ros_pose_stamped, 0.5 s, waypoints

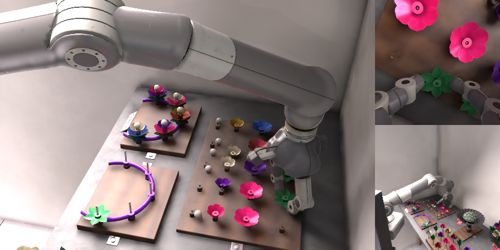R 677 -378 839, 1 3 -100, 27 96 4, 40, tips 0 -33 176, 30 122 159, 0 30 178, -30 122 159. Base. Camera 125 -850 1565, 43 67 -61, 84 -54 0
pose: {position: {x: 0.6770, y: -0.3780, z: 0.8386}, orientation: {x: 0.135, y: 0.991, z: 0.017, w: 0.002}}
gripper: {position: 0.0396}
thumb: {thumb_x: 0.0000, thumb_y: -0.0334, thumb_z: 0.1755}
index: {index_x: 0.0303, index_y: 0.1223, index_z: 0.1587}
middle: {middle_x: 0.0000, middle_y: 0.0295, middle_z: 0.1776}
ring: {ring_x: -0.0303, ring_y: 0.1215, ring_z: 0.1593}
base: {forward: 0.0000, left: 0.0000, turn_left: 0.000}

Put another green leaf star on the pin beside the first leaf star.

pose: {position: {x: 0.6622, y: -0.3710, z: 0.8591}, orientation: {x: 0.135, y: 0.991, z: 0.017, w: 0.002}}
gripper: {position: 0.0229}
thumb: {thumb_x: 0.0000, thumb_y: -0.0274, thumb_z: 0.1745}
index: {index_x: 0.0303, index_y: 0.1103, index_z: 0.1681}
middle: {middle_x: 0.0000, middle_y: 0.0205, middle_z: 0.1757}
ring: {ring_x: -0.0303, ring_y: 0.1098, ring_z: 0.1683}
